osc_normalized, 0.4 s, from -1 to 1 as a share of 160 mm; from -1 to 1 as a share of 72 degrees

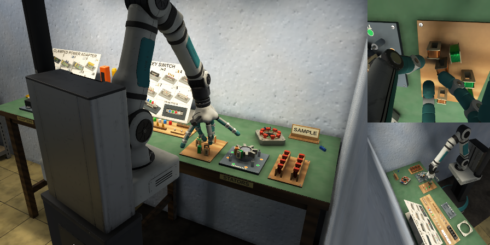R 473 -6 75, 9 -16 -98, 69 72 -5, 28, tips 0 -22 147, 112 -36 129, 13 17 146, -13 18 147, -112 -37 130. Base. Camera -477 -632 644, 72 57 -40, 62 -78 0

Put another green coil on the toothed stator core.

[-0.100, 0.197, -0.034, 0.005, 0.010, -0.039, 0.64, 0.000, 0.000, 0.000, 0.006, -0.001, -0.003, 0.000, 0.000, 0.000, 0.000, 0.000, 0.000, 0.000, 0.000, 0.000, 0.000, 0.000, 0.000]
